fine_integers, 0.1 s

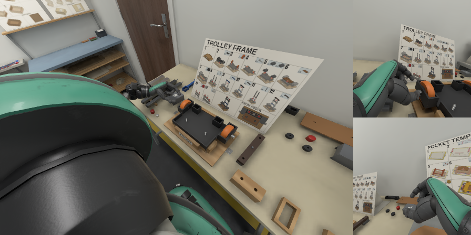R 471 -322 945, 25 84 -47, 90 -2 44, 17, tips 15 24 124, 15 69 126, 7 43 74, -10 40 66, -21 39 59. L 403 430 855, 29 -82 -50, -92 -10 -37, 18, tips 15 -24 125, 15 -69 125, 6 -44 74, -10 -41 66, -21 -39 60. Base. Head 47 44. Camera 126 60 1251, 36 52 -77, 72 -68 -12
47060,-32182,94524,-14967,-18921,-13392,1702,1518,2413,12426,1522,6927,12555,657,4304,7373,-991,4046,6597,-2144,3909,5950,40291,43027,85534,16290,-18094,12895,1750,1522,-2394,12459,1529,-6891,12511,648,-4396,7369,-981,-4057,6625,-2138,-3906,5980,0,0,0,8231,7732

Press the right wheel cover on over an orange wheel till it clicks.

47068,-32167,94527,-14969,-18921,-13390,1683,1523,2401,12426,1502,6920,12515,648,4337,7391,-992,4046,6602,-2094,3917,5934,40292,43030,85505,16279,-18080,12905,2219,1519,-1941,12512,1529,-7541,12661,597,-4442,7940,-982,-4057,6637,-2102,-3894,5900,1,1,1,8228,7732
